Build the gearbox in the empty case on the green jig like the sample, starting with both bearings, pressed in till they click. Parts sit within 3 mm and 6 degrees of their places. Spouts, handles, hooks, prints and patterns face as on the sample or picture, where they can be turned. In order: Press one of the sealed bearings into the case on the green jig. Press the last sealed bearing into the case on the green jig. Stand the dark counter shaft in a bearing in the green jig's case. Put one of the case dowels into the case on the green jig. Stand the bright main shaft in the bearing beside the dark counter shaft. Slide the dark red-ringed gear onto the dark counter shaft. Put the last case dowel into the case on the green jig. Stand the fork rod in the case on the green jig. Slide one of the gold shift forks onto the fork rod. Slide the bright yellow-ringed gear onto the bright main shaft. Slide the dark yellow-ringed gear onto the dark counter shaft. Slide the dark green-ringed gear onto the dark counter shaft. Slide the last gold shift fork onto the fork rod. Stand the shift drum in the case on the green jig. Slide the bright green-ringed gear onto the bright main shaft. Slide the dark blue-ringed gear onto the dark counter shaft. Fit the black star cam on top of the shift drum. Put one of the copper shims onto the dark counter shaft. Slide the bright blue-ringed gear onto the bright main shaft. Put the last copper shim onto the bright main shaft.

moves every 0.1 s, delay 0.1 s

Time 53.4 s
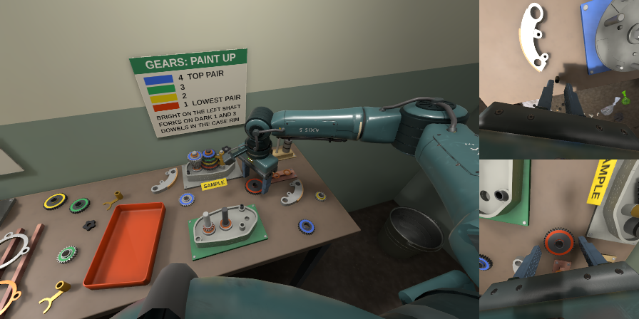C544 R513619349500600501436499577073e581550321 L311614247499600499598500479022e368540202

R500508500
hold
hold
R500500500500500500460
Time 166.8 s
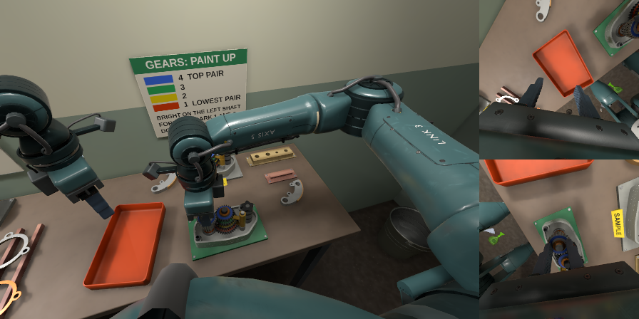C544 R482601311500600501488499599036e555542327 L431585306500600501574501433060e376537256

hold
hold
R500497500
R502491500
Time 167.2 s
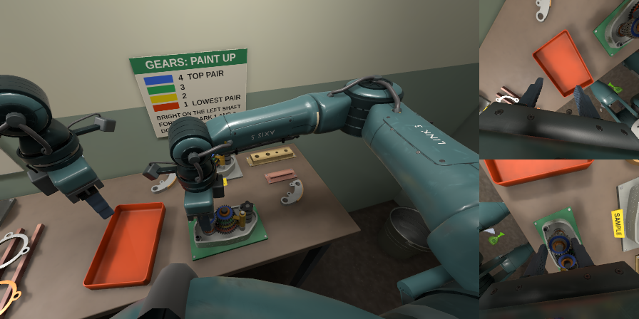C544 R482601311500600501488499599047e555542327 L431585306500600501574501433060e376537256

R509485502
R523480507
R537478511
R546477513
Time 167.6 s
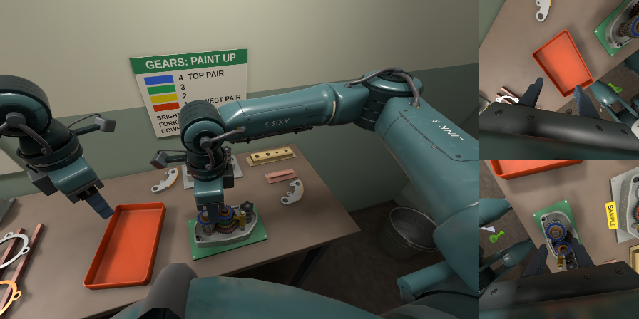C544 R491593313499600501488499599047e565538326 L431585306500600501574501433060e376537256

R550478514
R550480514
R551481514
R550483514
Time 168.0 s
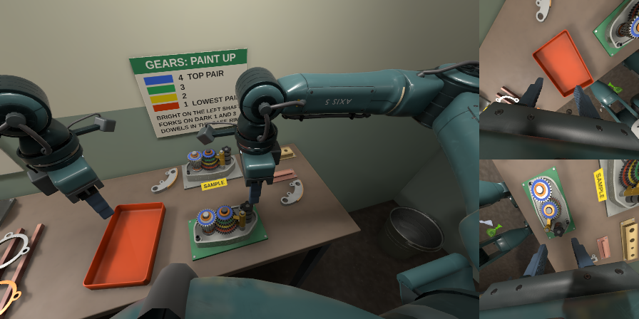C544 R513584319499600501488499599047e588534319 L431585306500600501574501433060e376537256

R543487512
R532494509
R519500506
R508501503
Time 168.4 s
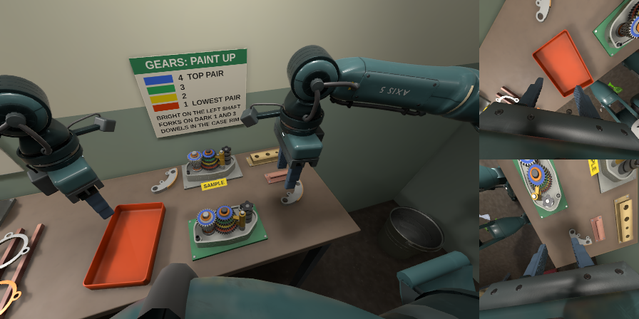C544 R527581323499600501488499599047e601534311 L431585306500600501574501433060e376537256

hold
hold
hold
hold
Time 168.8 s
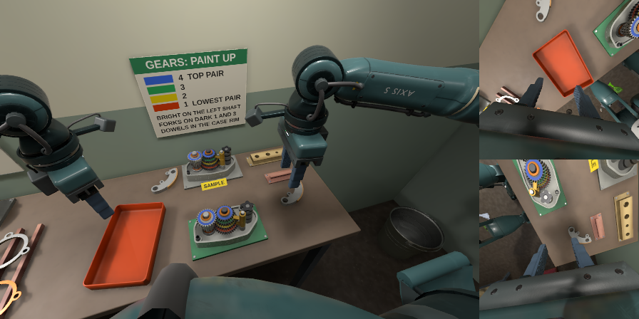C544 R528581323499600501488499599047e602534311 L431585306500600501574501433060e376537256

hold
hold
hold
hold
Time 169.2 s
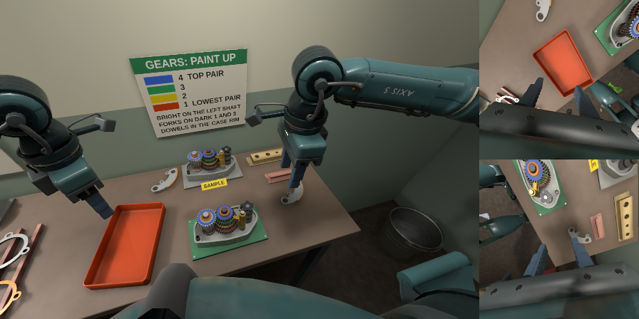C544 R528581323499600501488499599047e601534311 L431585306500600501574501433060e376537256

done
